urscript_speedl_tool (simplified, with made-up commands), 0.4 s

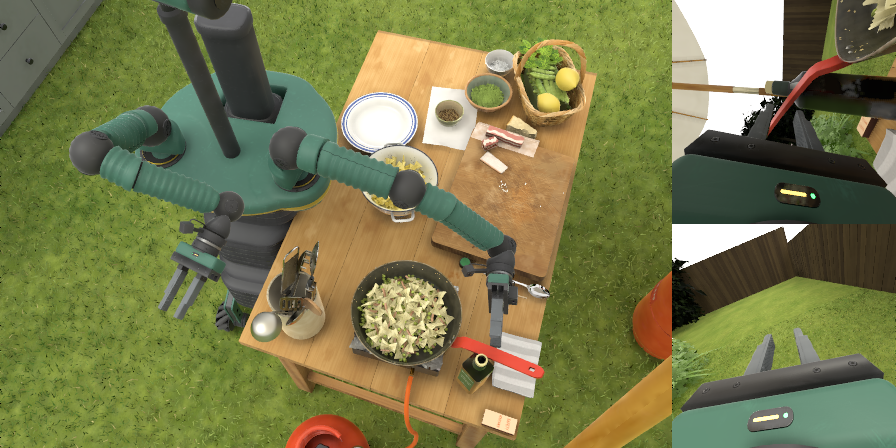R -474 1197 443, -47 21 -86, -86 11 50, 35. L 249 1359 408, -21 -18 -96, 14 97 -21, 36. Base. Camera 1572, -8 88 47, 100 9 0

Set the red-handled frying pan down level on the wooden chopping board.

right: speedl(in_tool([0.000, 0.000, 0.000, 0.00, 0.00, 0.00]), a=5)
right: rq_move(174)
left: speedl(in_tool([0.000, 0.000, 0.057, 0.00, 0.00, 0.00]), a=5)
left: rq_move(172)
set_base([0.000, 0.000, 0.000])
